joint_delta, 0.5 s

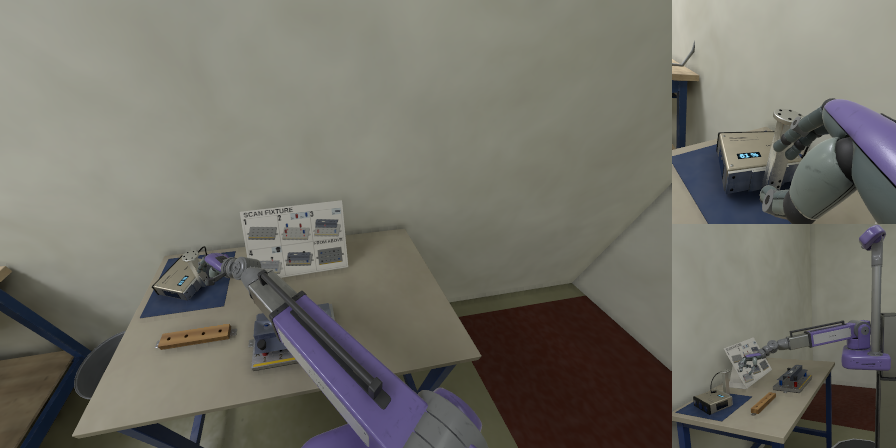R joints -28 83 107 44 -25 -19, 682 435 165, 13 58 -80, 87 33 38, 37, tips 15 21 122, 24 73 123, 7 74 122, -9 31 79, -18 32 70. Torso joints 709. Base. Head -16 39. Camera 38 148 840, 74 -22 -63, -28 -96 0

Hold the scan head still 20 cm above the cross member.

R443423487564817741501t500500500r500500499l500500501 B500500500
